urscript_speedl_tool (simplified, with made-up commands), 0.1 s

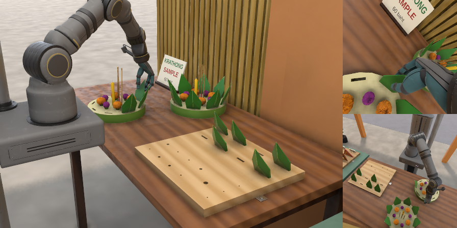R -122 445 1447, -33 92 -20, 77 39 50, 15, tips 12 25 105, 18 52 106, 3 53 105. Base. Camera 507, 0 36 93, 100 0 0

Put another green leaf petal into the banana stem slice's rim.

speedl(in_tool([0.000, 0.000, 0.000, 0.00, 0.00, 0.00]), a=5)
rq_move(188)
set_thumb([0.000, 0.000, 0.000])
set_index([0.000, 0.000, 0.000])
set_middle([0.000, 0.000, 0.000])
set_base([0.000, 0.000, 0.00])
